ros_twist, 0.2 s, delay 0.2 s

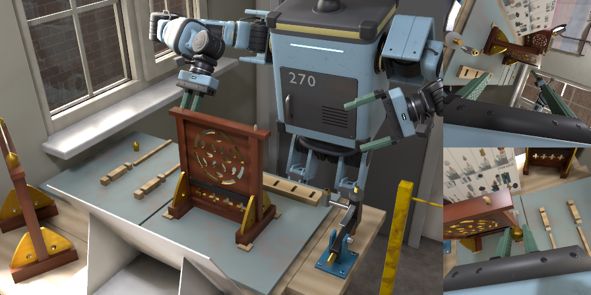R 486 -224 281, 57 -2 -82, -4 -100 1, 23. L 392 233 313, 38 -83 -40, 16 -37 92, 110. Base. Camera 1386 527 824, -71 -50 -49, -56 83 -5

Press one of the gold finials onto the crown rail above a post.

right_twist: {linear: {x: 0.007, y: 0.186, z: 0.135}, angular: {x: -0.01, y: -0.01, z: 0.16}}
right_gripper: {position: 0.000}
left_twist: {linear: {x: 0.000, y: 0.000, z: 0.000}, angular: {x: 0.00, y: 0.00, z: 0.00}}
left_gripper: {position: 0.110}
cmd_vel: {linear: {x: 0.000, y: 0.000}, angular: {z: 0.00}}
